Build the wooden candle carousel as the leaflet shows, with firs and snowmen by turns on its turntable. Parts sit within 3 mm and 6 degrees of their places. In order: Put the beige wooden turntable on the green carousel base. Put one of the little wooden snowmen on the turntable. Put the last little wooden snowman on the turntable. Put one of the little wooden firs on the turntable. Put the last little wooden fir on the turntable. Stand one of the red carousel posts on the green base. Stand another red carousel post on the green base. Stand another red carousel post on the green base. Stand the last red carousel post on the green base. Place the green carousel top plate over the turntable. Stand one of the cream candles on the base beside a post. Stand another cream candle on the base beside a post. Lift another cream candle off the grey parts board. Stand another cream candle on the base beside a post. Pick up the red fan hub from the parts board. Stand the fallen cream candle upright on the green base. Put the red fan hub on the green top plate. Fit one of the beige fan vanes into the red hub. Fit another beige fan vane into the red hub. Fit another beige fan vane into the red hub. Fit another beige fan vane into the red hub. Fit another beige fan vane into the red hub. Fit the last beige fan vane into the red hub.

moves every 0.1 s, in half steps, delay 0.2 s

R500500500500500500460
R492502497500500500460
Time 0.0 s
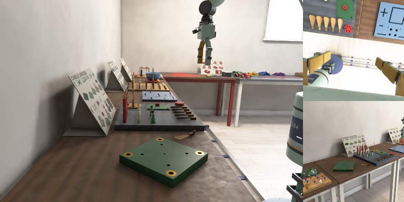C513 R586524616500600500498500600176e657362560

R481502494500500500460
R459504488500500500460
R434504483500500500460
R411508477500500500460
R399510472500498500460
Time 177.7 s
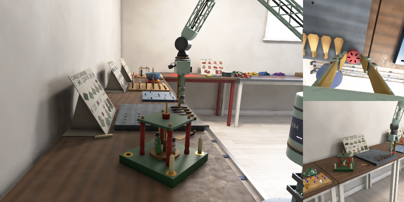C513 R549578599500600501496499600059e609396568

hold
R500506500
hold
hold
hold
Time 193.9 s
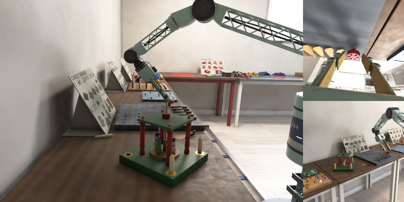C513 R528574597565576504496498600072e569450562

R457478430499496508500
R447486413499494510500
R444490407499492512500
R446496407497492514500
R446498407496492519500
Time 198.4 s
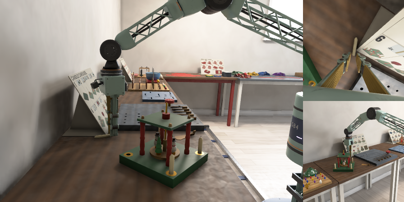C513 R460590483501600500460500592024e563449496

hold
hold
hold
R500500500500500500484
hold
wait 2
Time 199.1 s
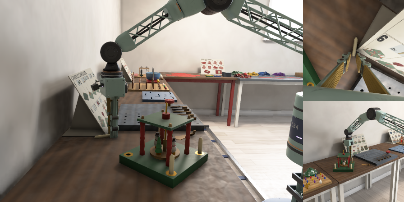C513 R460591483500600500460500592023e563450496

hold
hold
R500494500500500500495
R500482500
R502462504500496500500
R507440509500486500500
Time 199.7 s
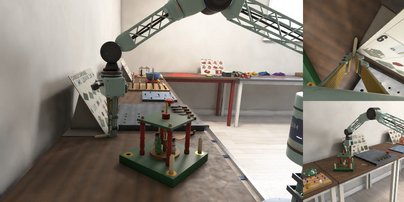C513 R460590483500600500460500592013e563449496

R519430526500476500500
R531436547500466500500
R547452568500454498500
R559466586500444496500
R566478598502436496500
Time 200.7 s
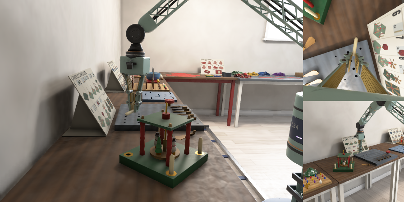C513 R485571519498600500404498528013e580415518

R543526566502466496500
R531536545502476498500
R517538524502486498500
R507528509504494500500
R500514502502498500500
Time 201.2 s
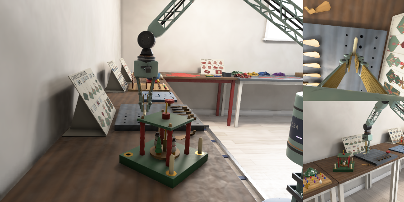C513 R495578535500600499400500498013e582413527

hold
hold
hold
R500502500
R500506500
R500508500
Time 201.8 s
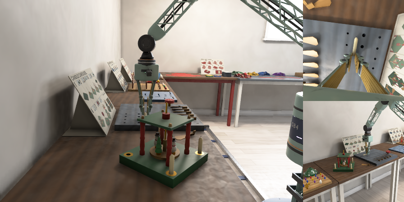C513 R495580535500600500400500497013e581414527

R500510500
R500510500
R500512500
R500510500
R500506500
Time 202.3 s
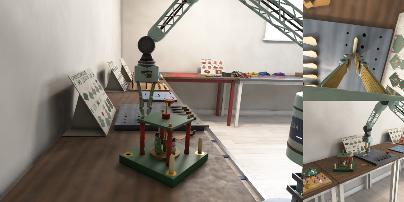C513 R495582535500600500400500497013e580416527

R500500500
hold
hold
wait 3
R500500500500500500510
hold
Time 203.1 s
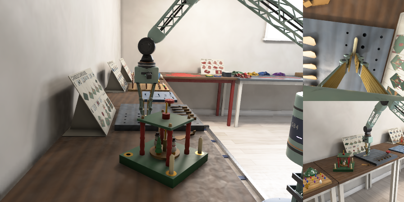C513 R495583535500600500400500497013e580416527

hold
hold
hold
R500492500
R500478500
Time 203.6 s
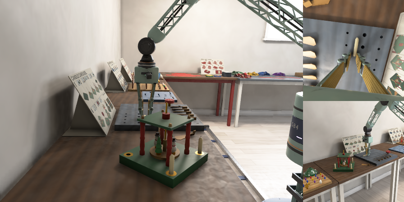C513 R495583535500600500400500497023e580416527

R500462500502500500500
R500454498506500499500
R501456492516500500500
R502462484530500499500
R502472476538500500500
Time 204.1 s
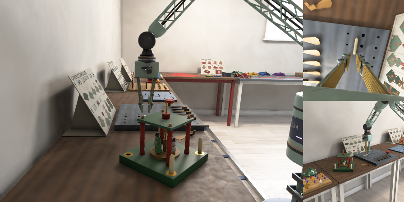C513 R495574535499600505400499498023e584410524

R499480474542500500500
R501484474542500500500
R499488472544500499500
R499488472544500499500
R499490472544500501500
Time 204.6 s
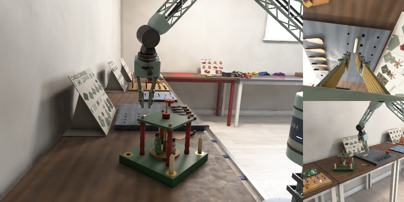C513 R496568528499593538400500498023e584411504

R499494472544500501500
R499492470544500501500
R501496470542500500500
R501500468540500500500
R499510474534498500500
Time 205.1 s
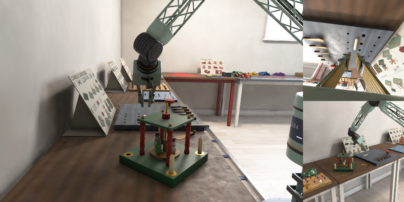C513 R496566521499574567400500498023e580421483

R500518482528498501500
R501524492520500502500
R500524496
R500514500
hold
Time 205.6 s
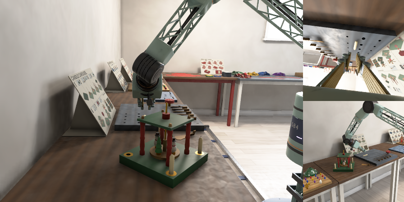C513 R496570517498559581400500498023e575434472

hold
hold
R498508500500500500509
R496518502
R494532503500502500500
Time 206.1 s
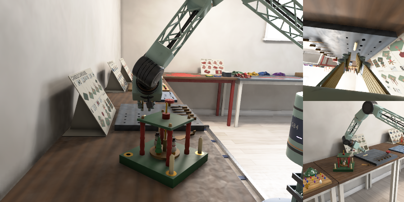C513 R496571517498559581400500498023e575435472

R494540503
R496542502
R498534502500500500500
R500524500
R500516500
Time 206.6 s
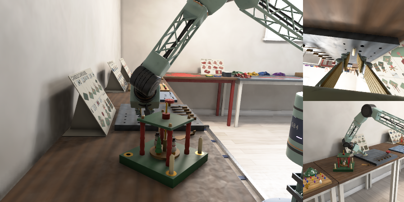C513 R495580517499558581400500499032e571443472

R502506500
hold
R500500500
hold
R500500500500500500476
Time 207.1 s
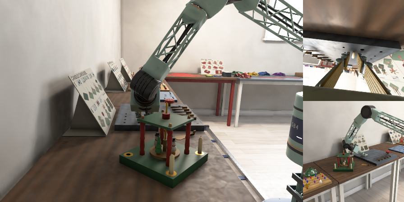C513 R495582517499559581400500499032e570444471

hold
hold
hold
hold
hold
R500498500
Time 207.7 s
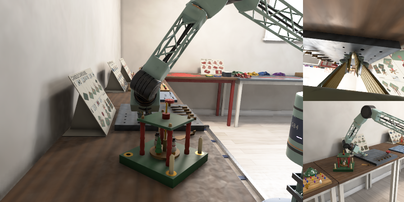C513 R495582517499559581400500499013e570444471

R500490500500500500494
R500478498498500500500
R499462486492500499500
R495454470484500500500
R492454445472502499500
R490462419462502498500
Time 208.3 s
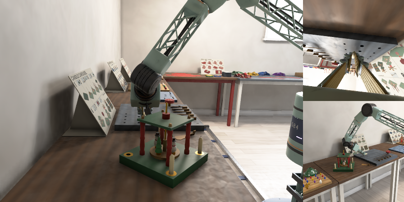C513 R494575514498563578400499498013e574437472

R486470399449502497500
R484478389439502498500
R483482389432502499500
R483484391428500499500
R483484397428500499500
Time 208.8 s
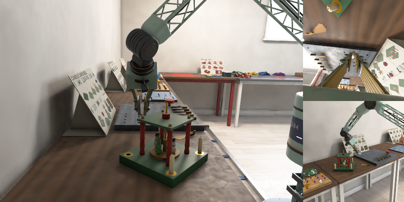C513 R491568488500589546400500500013e581421476

R484486401430500499500
R484488405432500499500
R484492407436502499500
R484492407438502500500
R484494401436500501500
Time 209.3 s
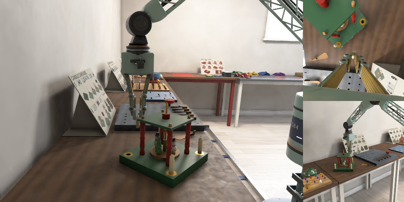C513 R488564462501600493400501499013e583415488

R484496399438500500500
R482504405446502500500
R485512417456502501500
R490522439466500502500
R494530460474500503500
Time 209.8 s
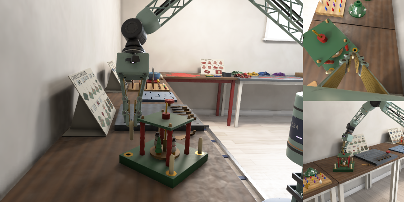C513 R484564437501587451400501500013e577421493

R496528482484502502500
R500522496
hold
R500506500
R500502500
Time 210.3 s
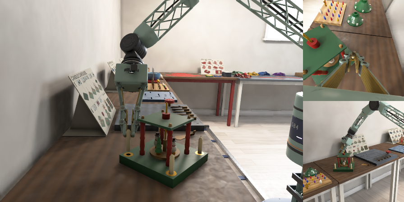C513 R483570432500581441400500500013e574427495

hold
hold
R500504500
R500508498
R500508498
R500508498
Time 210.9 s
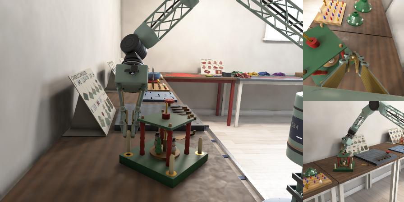C513 R483571432500581442400500500013e574428494

R500508500
R500508500
R500506500
R500506500
R500506500
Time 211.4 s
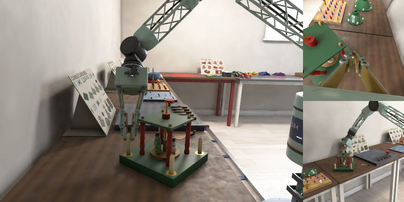C513 R483573431500581442400500500013e573429494

R500506500
R500508500
R500508500
R500506500
R500506500
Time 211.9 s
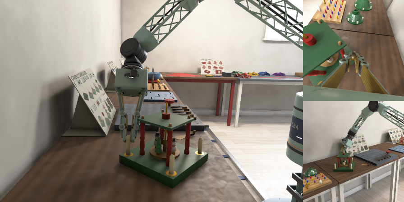C513 R483574431500581442400500500013e572430494

R500506500
R500506500
R500506500
R500508500
R500508500
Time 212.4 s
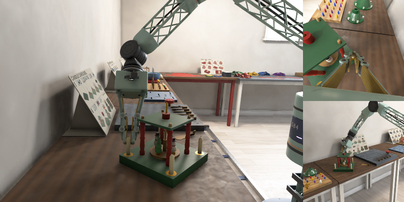C513 R483576431500581442400500500013e572431494

R500506500
hold
hold
R500504500500500500510
hold
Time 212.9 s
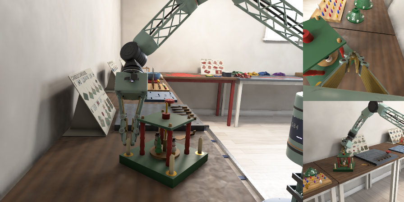C513 R483577431500581441400500500013e571432494

hold
hold
hold
hold
R500494502
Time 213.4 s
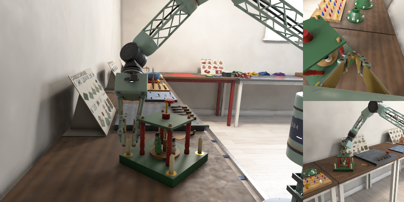C513 R483578431500581441400500500023e571432494

R501484506
R501468512
R502454516
R499448528502502500500
R493452545502506500500
R489460568504510500500
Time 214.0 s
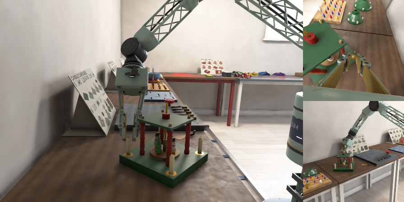C513 R483570434499581441400499500023e574425497

R487466590506512497500
R486470602508516497500
R485476606508520499500
R489480606510522499500
R491482607512522497500
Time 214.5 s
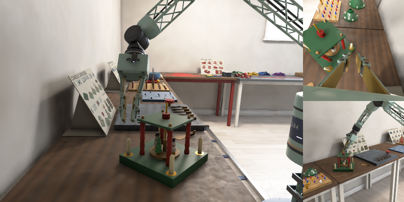C513 R480560456493583445401500513023e579416509

R493484609514524497500
R495484609514526497500
R499482609514526495500
R503486610514528495500
R507486610514530495500
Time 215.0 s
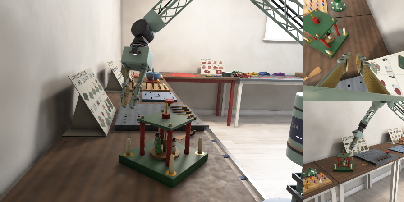C513 R478555485483588455406500534023e586408521

R511484609515530492500
R513486609515530490500
R515486607515530490500
R519486607513530491500
R525486606513532491500
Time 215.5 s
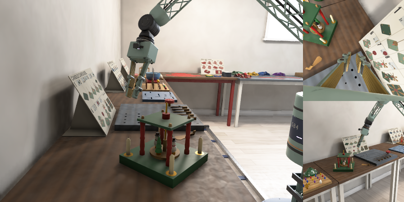C513 R481551514479593469419501558023e592400530

R529488608513532489500
R531488605513532489500
R535486603513530489500
R541486602513530487500
R545488600511530487500
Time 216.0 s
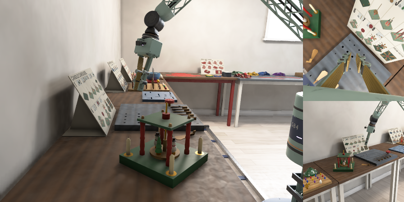C513 R488548543479596483439501579023e599395539

R548490600509530487500
R554488595509528487500
R560488592509528487500
R565488588509526487500
R571488583507526487500
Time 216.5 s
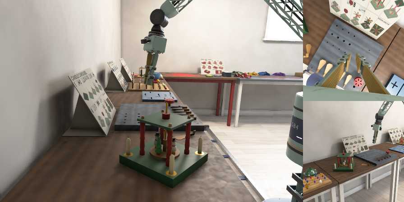C513 R501544569486599493462501592023e605391548

R576492579505524485500
R582496572505522487500
R581502564505520487500
R576508550503516490500
R556524538503512490500
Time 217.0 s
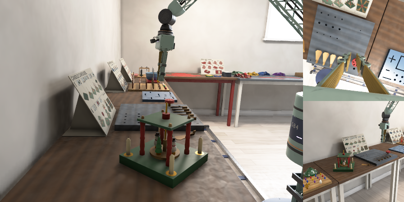C513 R521542590494600498483501599023e614386556

R539544524503510492500
R519566512501508494500
R507580505501506494500
R500580502502504496500
R500568498
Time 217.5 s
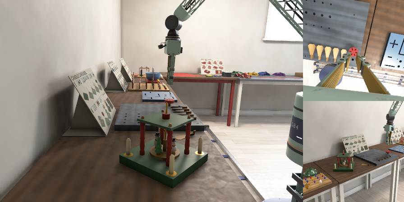C513 R532550597498600499493501600023e614388561

R502548498
R500530500
R500518500
hold
hold
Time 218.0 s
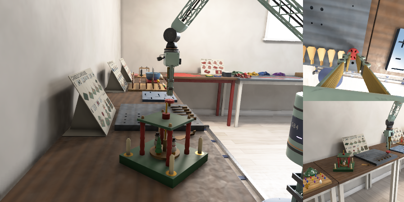C513 R532567597500600500495500600023e606397564

hold
hold
R502510498500500500540
R502522496500500500540
R502536496500500500540
R500542500500500500539
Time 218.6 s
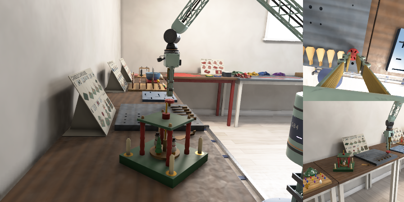C513 R532568597500600500495500600031e605398564

R500536500
R500522500
R500508500
hold
hold
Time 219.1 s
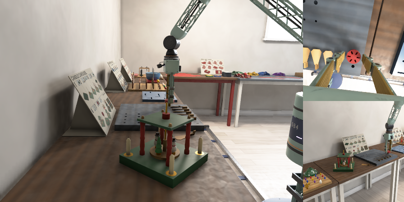C513 R533577597500600500495500600076e601402566

R500498500
hold
hold
R500500500500500500475
hold
hold
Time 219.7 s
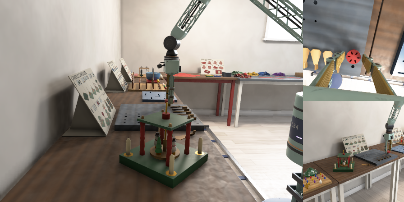C513 R532577597500600500495500600076e601402566

hold
hold
hold
R500494500500500500491
R500482500
R500466498
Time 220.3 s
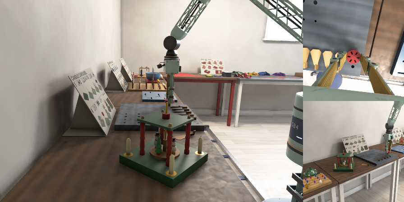C513 R532577597500600500495500600059e601402566

R499452494
R498446476
R495450450
R492456426500498498500
R491460410500496498500
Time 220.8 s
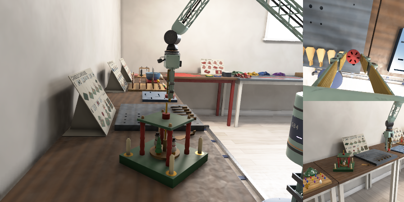C513 R532566594499600500495500600059e607394560

R490460401500494498500
R487464397498494500500
R487466397498494498500
R489468397496494498500
R487470395496494498500
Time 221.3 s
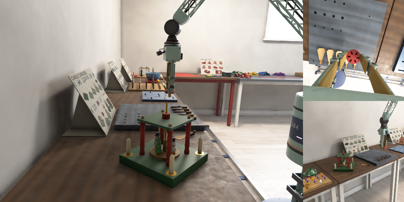C513 R529555568500600502491498600059e609386543

R489470395496494500500
R487472395496494500500
R489470397498494498500
R487472397498494498500
R487474395496494498500
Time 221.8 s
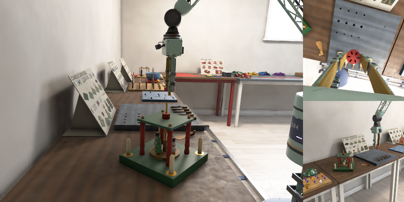C513 R526548543500600501486498599059e611382530

R487474395496494500500
R489474397496492500500
R489472395496492500500
R487474395496494500500
R487476395498494498500
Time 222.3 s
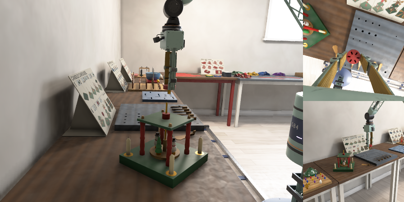C513 R523540512500600502479499598059e614379511

R487476395498492498500
R487474395498492500500
R487474393496494500500
R489476393496494500500
R489478395496494500500
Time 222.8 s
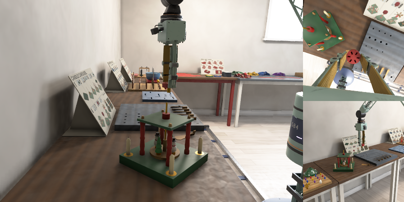C513 R520533484500600502473498596059e614380497

R487478395496494500500
R487480395498494500500
R487484395498496500500
R489484393498496500500
R489486399496496500500
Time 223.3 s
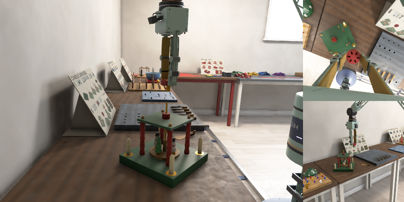C513 R517527455501600502468499595059e613384483

R488494407496496500500
R490504425
R492514443
R496520464496498502500
R496520484
